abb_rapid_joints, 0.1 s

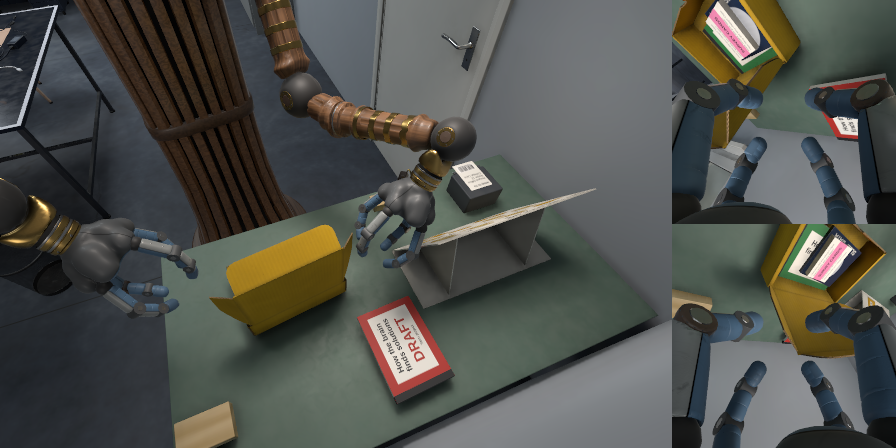R joints 70 67 -107 115 71 -51 -25, 632 -184 280, 27 50 -82, 24 79 56, 69, tips 0 -44 179, 45 0 179, 0 45 179, -45 0 179. L joints -6 26 29 83 25 -112 -90, 714 226 209, 8 -58 -81, -16 79 -59, 69, tips 0 44 179, 45 0 179, 0 -44 178, -45 0 179. Torso joints 554. Base. Camera 1028 -24 849, -53 25 -81, 46 89 -2
T_ROB_R: MoveAbsJ [70.1,67.1,-107.0,114.8,70.8,-51.4,-25.3], vmax, fine, tool0;
T_ROB_R: g_MoveTo 69.4;
T_ROB_R: Set_thumb [0.0,-44.5,179.0];
T_ROB_R: Set_index [44.7,0.4,178.9];
T_ROB_R: Set_middle [-0.1,44.5,178.9];
T_ROB_R: Set_ring [-44.8,-0.1,178.8];
T_ROB_L: MoveAbsJ [-6.1,26.0,28.8,83.0,25.1,-111.8,-90.2], vmax, fine, tool0;
T_ROB_L: g_MoveTo 69.0;
T_ROB_L: Set_thumb [0.0,44.4,178.8];
T_ROB_L: Set_index [44.5,0.1,178.6];
T_ROB_L: Set_middle [-0.3,-44.2,178.4];
T_ROB_L: Set_ring [-44.6,0.0,178.8];
Set_torso [554.1];
Set_base [0.0,0.0,0.0];

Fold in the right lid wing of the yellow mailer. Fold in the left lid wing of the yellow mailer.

T_ROB_R: MoveAbsJ [63.9,65.9,-105.1,101.5,84.0,-51.6,-40.7], vmax, fine, tool0;
T_ROB_R: g_MoveTo 69.6;
T_ROB_R: Set_thumb [0.0,-44.4,179.3];
T_ROB_R: Set_index [44.7,0.4,178.8];
T_ROB_R: Set_middle [-0.2,44.6,178.9];
T_ROB_R: Set_ring [-44.7,-0.1,178.8];
T_ROB_L: MoveAbsJ [-6.1,26.0,28.8,83.0,25.2,-111.9,-90.3], vmax, fine, tool0;
T_ROB_L: g_MoveTo 69.4;
T_ROB_L: Set_index [45.0,0.1,178.9];
T_ROB_L: Set_middle [-0.3,-44.6,178.5];
T_ROB_L: Set_ring [-44.4,0.2,179.0];
Set_base [0.1,-0.1,0.0];
